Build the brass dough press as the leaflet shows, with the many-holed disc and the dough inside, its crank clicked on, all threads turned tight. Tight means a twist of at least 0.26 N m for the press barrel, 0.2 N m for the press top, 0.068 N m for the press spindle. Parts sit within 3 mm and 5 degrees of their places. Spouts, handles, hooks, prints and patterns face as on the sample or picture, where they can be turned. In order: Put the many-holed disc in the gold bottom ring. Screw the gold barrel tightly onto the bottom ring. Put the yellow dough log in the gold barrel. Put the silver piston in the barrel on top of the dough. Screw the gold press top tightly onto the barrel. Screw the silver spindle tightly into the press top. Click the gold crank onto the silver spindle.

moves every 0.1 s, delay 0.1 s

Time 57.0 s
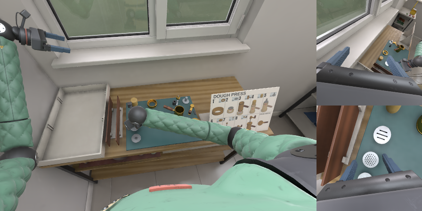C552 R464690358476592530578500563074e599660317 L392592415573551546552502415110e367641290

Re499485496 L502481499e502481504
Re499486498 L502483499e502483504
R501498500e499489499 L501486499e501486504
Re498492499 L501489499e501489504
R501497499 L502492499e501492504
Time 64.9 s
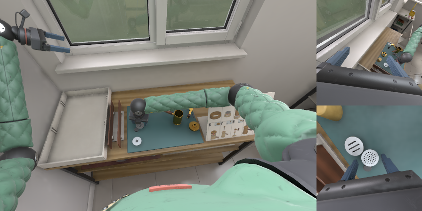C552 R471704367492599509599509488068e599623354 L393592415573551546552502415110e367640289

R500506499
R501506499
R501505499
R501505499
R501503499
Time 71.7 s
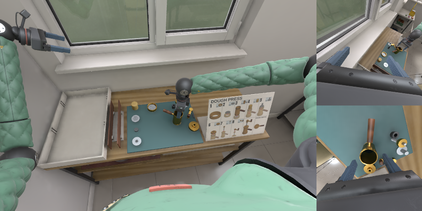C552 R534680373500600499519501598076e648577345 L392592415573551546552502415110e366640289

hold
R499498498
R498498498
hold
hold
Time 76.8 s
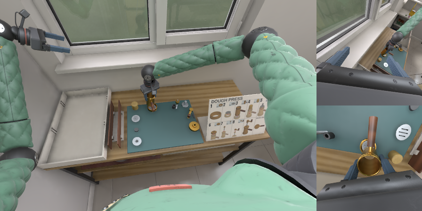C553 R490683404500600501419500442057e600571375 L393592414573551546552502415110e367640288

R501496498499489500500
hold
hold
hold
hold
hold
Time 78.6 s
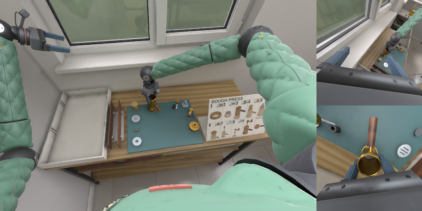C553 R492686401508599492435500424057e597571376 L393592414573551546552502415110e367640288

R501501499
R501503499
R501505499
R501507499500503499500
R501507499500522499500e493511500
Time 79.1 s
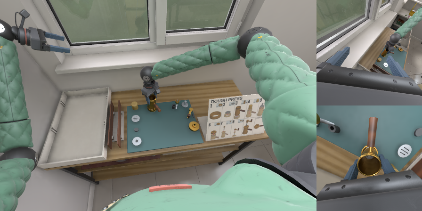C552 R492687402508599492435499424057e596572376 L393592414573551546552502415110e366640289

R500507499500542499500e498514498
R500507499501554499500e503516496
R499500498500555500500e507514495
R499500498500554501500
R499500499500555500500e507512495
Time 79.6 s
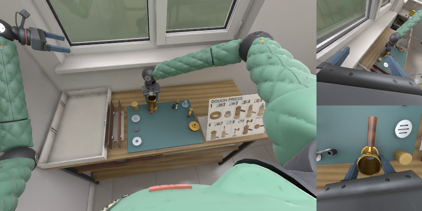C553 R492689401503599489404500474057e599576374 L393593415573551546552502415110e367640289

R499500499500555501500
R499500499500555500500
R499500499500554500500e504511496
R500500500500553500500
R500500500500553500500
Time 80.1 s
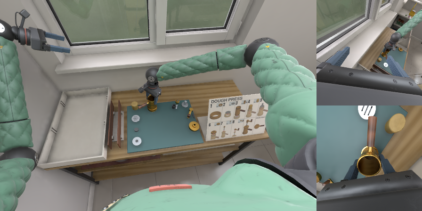C552 R491689402492599492431500573057e605580371 L393592414573551546552502415110e366640289

R500500500500552500500
R500500500500551500500e500513496
R501500500500553500500
R501500500500552500500
R501500500500551500500e496515497
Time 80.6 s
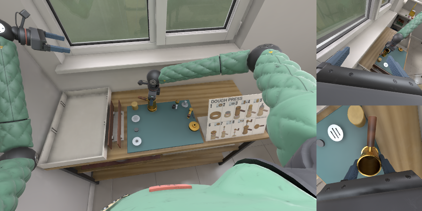C552 R491689402489599501510500600057e609585368 L393592414573551546552502415110e366640289

R501500500500553500500
R501500499501553500500
R502500499501554500500e491519497
R502500499500553499500
R502500499500553499500
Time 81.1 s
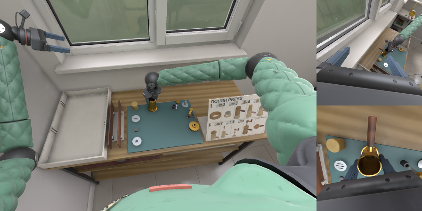C552 R491689403495599510587500549057e610592366 L393592414573551546552502415110e367640289

R502500499500554499500e487521497
R502500499500554499500
R502500498500553499500e486518498
R502500498500555499500
R501500498500555500500
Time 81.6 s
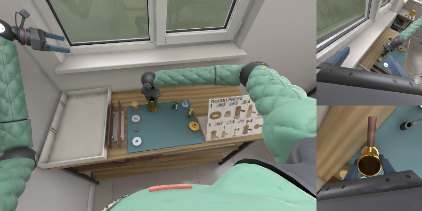C552 R492689403506599509585500447057e607601363 L393592414573551546552502415110e367640289

R501499498499554500500e488520495
R501498498499553500500
R501498498499539500500
R501498498500517500500
hold
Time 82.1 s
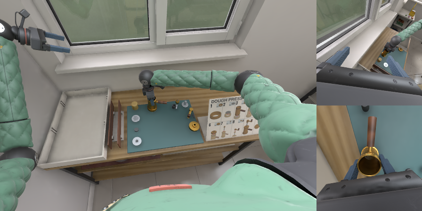C553 R492689402512599501510499400057e604610360 L393592414573551546552502415110e367640289

hold
R501500499500500500515
hold
hold
hold
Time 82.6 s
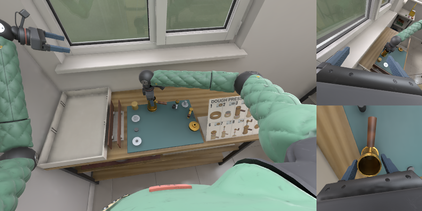C552 R493690402512599501507500400072e604610360 L393592414573551546552502415110e367640289

hold
R501492499
R501483499
R500483499
R500491498
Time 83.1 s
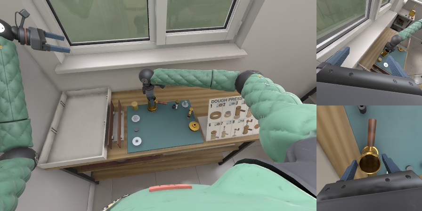C553 R493686402512599501507500400072e604609360 L393592414573551546552502415110e367640289

R500497499500484501500
R500499501499462501500e498487507
R500499501499448501500
R500498500500444501500
R500498499500443501500e502484507
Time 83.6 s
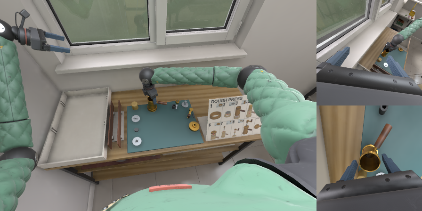C552 R492685402509599505557499418072e606604362 L393592414573551546552502415110e367640289

R500498500499444501500
R500498500499444501500
R500499499499443500500e499485506
R499499499499444500500
R499499499499444500500
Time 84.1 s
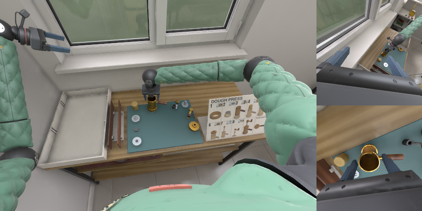C552 R492685403500600508600499505072e609595365 L393592414573551546552502415110e366640289

R500499498499443500500e496486507
R500498498499443499500
R500498498499445499500
R500498498499444499500
R501499498499444499500e490489507
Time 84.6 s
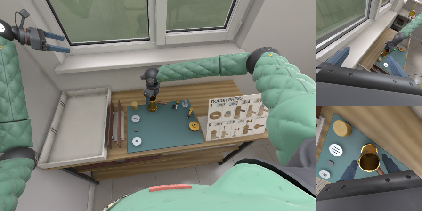C553 R491685402495600503548499588072e609587368 L393592414573551546552502415110e366640289

R500498498500444499500
R501498498500444499500
R501498498500444499500
R502499499500444499500e486490508
R501499499500444499500
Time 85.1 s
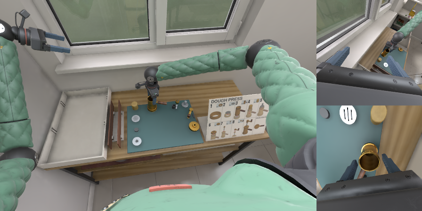C553 R491685402496600498451500587072e607581370 L393592414573551546552502415110e367640289

R501498499501444499500
R501498498501443499500
R501498499501443500500e487492506
R501499499501443500500
R501498500501443500500
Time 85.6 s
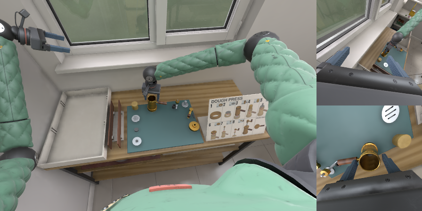C553 R492685402500600498400500505072e603575373 L393592414573551546552502415110e367640289

R501499499501444500500
R501498499501445501500e488493505
R501499499501450501500
R500498499501462501500
R501499499501478500500
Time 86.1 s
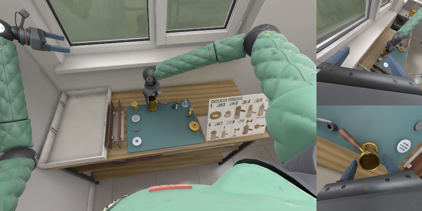C553 R492685402500600500437500422072e601569375 L393592414573551546552502415110e367640289

R501498500500491500500
hold
hold
R501498499500500500460
R500498499500500500460
R500499499500500500460
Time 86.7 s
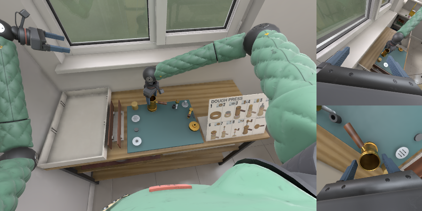C553 R492685402500600500448500415072e600569375 L393592414573551546552502415110e367640289

R501499498501500500460
R501499499501500500490
R501499499500500500490
R501499499500501500490
R501500499500517500500
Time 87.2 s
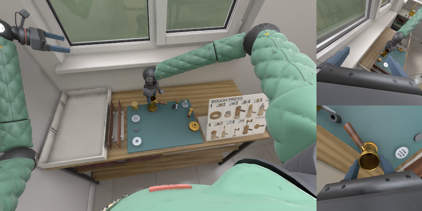C552 R492685402500600500448500415057e600569375 L393592414573551546552502415110e367640289

R501501499500538500500
R501501499500552500500
R501502499500556500500e498514498
R501503499500556500500
R501504499500556500500
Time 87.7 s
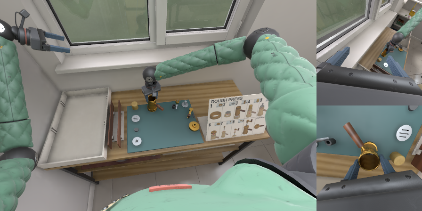C552 R492685402500600500406500465057e602572374 L393592414573551546552502415110e367640289

R501504499500555500500
R501504498500555500500e496516498
R501504498500557500500e497514498
R501504498500557500500
R501504498500556500500
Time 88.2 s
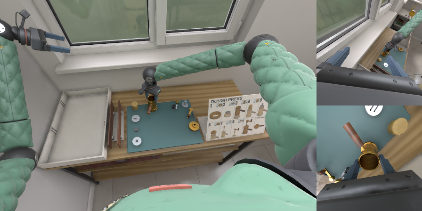C552 R492685402500600500420500561057e603578373 L393592415573551546552502415110e366640289

R501504499500556500500
R501504499500556500500
R501504499500556501500e498517496
R501504499500556501500e498516496
R501504499500556500500e497517496
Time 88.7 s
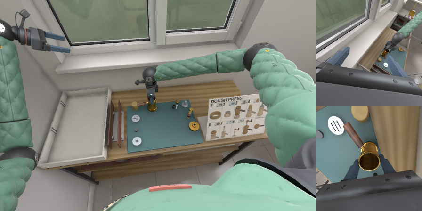C552 R492685402500600500510500600057e606584370 L393592415573551546552502415110e366640289

R501504499500557500500e498519495
R501504499500555500500e497519495
R501504499500556500500e498519494
R501504499500557500500e497519494
R501504499500556500500e497519494
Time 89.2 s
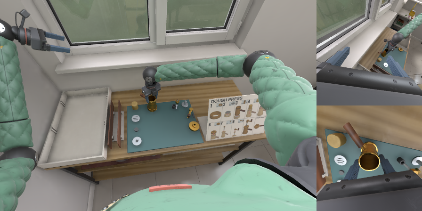C552 R492685402500600500590500544057e607591367 L393592415573551546552502415110e367640289

R501504499500557500500e497519494
R501504499500557500500e496520494
R501504499500555500500e496520493
R501503499500555500500e496519493
R501503499500557500500
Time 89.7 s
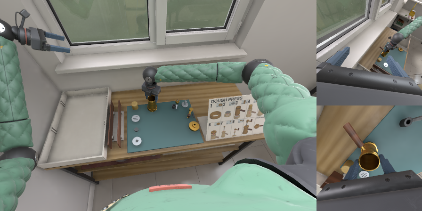C552 R492685402500600500586500448057e609599364 L393592415573551546552502415110e367640289

R501502499500557500500
R501501499500557500500
R502501499500541500500e495514495
hold
R501501498500505501500
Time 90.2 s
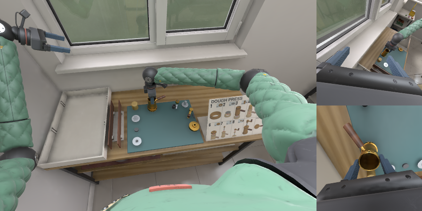C552 R492686402501600500509500400057e609607360 L393592415573551546552502415110e367640289

hold
R500501497
R500501497500500500515
hold
hold
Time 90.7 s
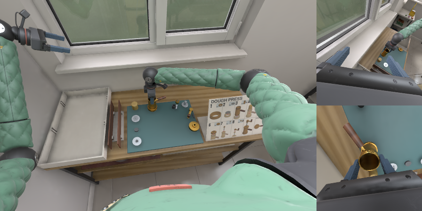C552 R492686402500600500505500400057e609607359 L393592414573551546552502415110e366640289

hold
hold
R500498499500484500500
R500497499500462500500
R501497500500448500500e494485510
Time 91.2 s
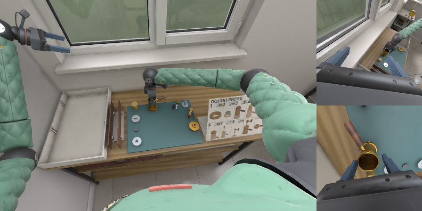C552 R492686402500600500521500402072e609607360 L393592414573551546552502415110e366640289

R501498500500445500500
R501498500500444500500
R501498499500445500500
R501498499500444500500e492484510
R501499499500443500500
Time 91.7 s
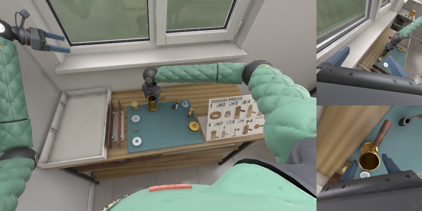C553 R492686402500600500593500463072e609599363 L393592414573551546552502415110e367640289

R500498500500443500500
R500499499500444500500
R501499499500444500500
R501498499500445500500e491488508
R501498499500444500500
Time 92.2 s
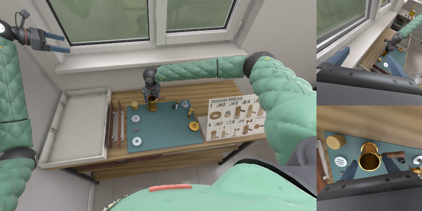C553 R492686402500600500581500559072e608591367 L393592414573551546552502415110e367640289

R500498500500444500500
R500499499499446500500
R501499499500450500500e490491506
R501498499500462500500
R501498499500479500500
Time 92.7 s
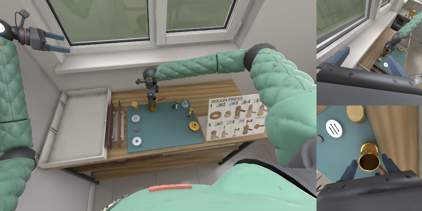C553 R492686402500600500500500600072e606585370 L393592414573551546552502415110e367640289

R500499499500491500500
hold
hold
R501498499500501500460
R501498499500501500460
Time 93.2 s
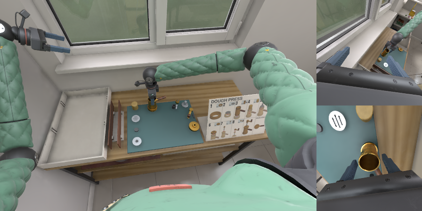C553 R492686402500600500488500599072e605583370 L393592414573551546552502415110e367640289

R501499499500500500460
hold
R501499499500500500490
R501499499500500500490
R501499499500500500490
R501501499
R501504499
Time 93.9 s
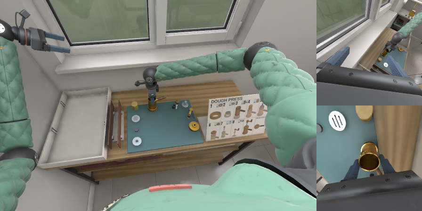C552 R492686402500600500488500599057e606583370 L393592414573551546552502415110e367640289

R501505499500516500500
R501506499500539500500
R501507499500555500500e496518496
R501508499500558501500e498519495
R501509499500560501500e496521495
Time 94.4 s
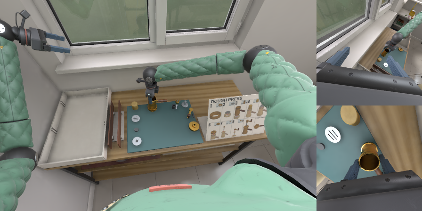C552 R492686403500600500532500595057e606587370 L393593415573551546552502415110e367640289

R501509499500560500500e497522494
R501509498500559500500e496522494
R501508498500560500500e497522493
R501508498500558500500e497521493
R501507498500552500500e495520494
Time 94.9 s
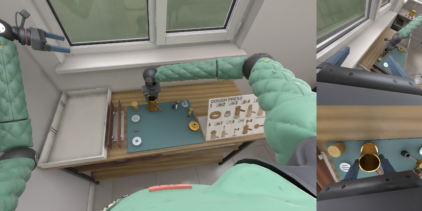C552 R492686403500600500598500520057e607594367 L392592415573551546552502415110e366640290

R501507498500540500500e495517495
R502507499500523500500e495512497
R502506499500511500500
R501505499500505500500
hold
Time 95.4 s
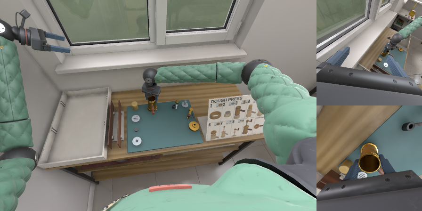C552 R492687403500600500593500464057e608599364 L392592415573551546552502415110e367640289

hold
R501502499
R500499499500502500515
hold
hold
hold
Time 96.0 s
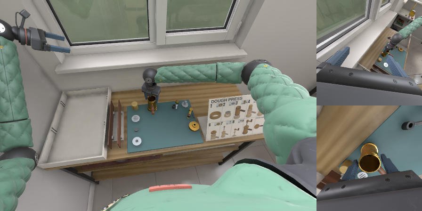C552 R491687403500600500593500462072e608599364 L393592415573551546552502415110e366640289

R501495498
R501485499502498500500
R500473500503494499500
R495463501506489498500
R488460500509485498500
